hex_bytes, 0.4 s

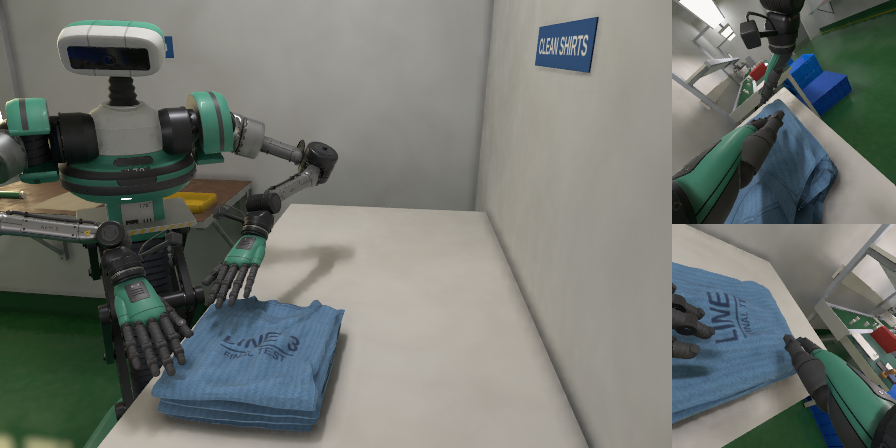R -321 520 808, 7 100 2, 57 -2 -82, 29, tips 55 104 74, 27 143 97, 4 153 102, -18 145 97, -39 123 86. L -215 508 989, -6 98 -18, 23 18 96, 28, tips 55 -104 74, 26 -142 100, 4 -153 102, -18 -145 98, -40 -123 85. Base. Camera 589, 0 32 95, 100 0 0

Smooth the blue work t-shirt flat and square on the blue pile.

7EA7EF933800800800B2080080080080080080080080080080080080080080080088B6578C482E7FF7F7B2F800800800800800800800800800800800800800800800800800800
